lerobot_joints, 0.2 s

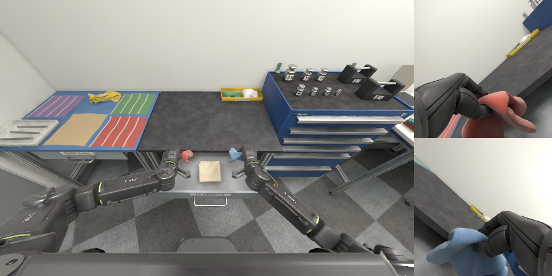R joints 4 35 -37 112 -31 -48 67, 515 -176 869, 54 -1 -84, 84 -1 54, 6, tips 13 26 106, 21 44 106, 7 44 106, -9 36 47, -18 35 42. L joints 37 44 -81 110 -29 -66 96, 517 138 869, 54 0 -84, -84 0 -54, 5, tips 12 -24 106, 22 -41 105, 4 -43 106, -9 -36 47, -18 -35 43. Torso joints 781. Base. Head 0 50. Camera 130 0 1447, 64 0 -77, 0 -100 0
{"right_j1.pos": 3.8, "right_j2.pos": 34.6, "right_j3.pos": -37.0, "right_j4.pos": 111.7, "right_j5.pos": -30.7, "right_j6.pos": -47.7, "right_j7.pos": 67.3, "right_grip.pos": 7, "right_thumb_x.pos": 13.4, "right_thumb_y.pos": 25.6, "right_thumb_z.pos": 105.6, "right_index_x.pos": 21.2, "right_index_y.pos": 44.3, "right_index_z.pos": 105.9, "right_middle_x.pos": 7.5, "right_middle_y.pos": 44.0, "right_middle_z.pos": 106.4, "right_ring_x.pos": -8.9, "right_ring_y.pos": 35.8, "right_ring_z.pos": 46.6, "right_little_x.pos": -18.4, "right_little_y.pos": 35.0, "right_little_z.pos": 42.4, "left_j1.pos": 37.1, "left_j2.pos": 44.1, "left_j3.pos": -81.2, "left_j4.pos": 110.4, "left_j5.pos": -29.3, "left_j6.pos": -65.9, "left_j7.pos": 96.1, "left_grip.pos": 6, "left_thumb_x.pos": 12.1, "left_thumb_y.pos": -24.3, "left_thumb_z.pos": 105.8, "left_index_x.pos": 22.1, "left_index_y.pos": -41.3, "left_index_z.pos": 105.3, "left_middle_x.pos": 3.5, "left_middle_y.pos": -42.7, "left_middle_z.pos": 106.1, "left_ring_x.pos": -8.8, "left_ring_y.pos": -35.7, "left_ring_z.pos": 46.9, "left_little_x.pos": -18.3, "left_little_y.pos": -34.8, "left_little_z.pos": 42.8, "t1.pos": 781.3, "forward.pos": 0.0, "left.pos": 0.0, "turn_left.pos": 0.0, "pan.pos": 0.0, "tilt.pos": 50.0}

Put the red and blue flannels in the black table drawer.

{"right_j1.pos": 2.1, "right_j2.pos": 35.4, "right_j3.pos": -36.7, "right_j4.pos": 113.8, "right_j5.pos": -31.2, "right_j6.pos": -48.5, "right_j7.pos": 67.4, "right_grip.pos": 0, "right_thumb_x.pos": 14.5, "right_thumb_y.pos": 46.6, "right_thumb_z.pos": 98.6, "right_index_x.pos": 18.3, "right_index_y.pos": 35.4, "right_index_z.pos": 102.2, "right_middle_x.pos": 4.8, "right_middle_y.pos": 34.3, "right_middle_z.pos": 101.4, "right_ring_x.pos": -9.1, "right_ring_y.pos": 36.0, "right_ring_z.pos": 46.4, "right_little_x.pos": -17.9, "right_little_y.pos": 34.2, "right_little_z.pos": 43.2, "left_j1.pos": 36.7, "left_j2.pos": 43.9, "left_j3.pos": -81.3, "left_j4.pos": 109.7, "left_j5.pos": -30.0, "left_j6.pos": -65.6, "left_j7.pos": 96.6, "left_grip.pos": 0, "left_thumb_x.pos": 14.6, "left_thumb_y.pos": -47.0, "left_thumb_z.pos": 98.6, "left_index_x.pos": 17.5, "left_index_y.pos": -31.8, "left_index_z.pos": 102.1, "left_middle_x.pos": 4.1, "left_middle_y.pos": -34.0, "left_middle_z.pos": 101.4, "left_ring_x.pos": -9.0, "left_ring_y.pos": -35.9, "left_ring_z.pos": 46.6, "left_little_x.pos": -17.8, "left_little_y.pos": -34.0, "left_little_z.pos": 43.4, "t1.pos": 781.4, "forward.pos": -0.1, "left.pos": 0.0, "turn_left.pos": 0.0, "pan.pos": -0.1, "tilt.pos": 50.0}
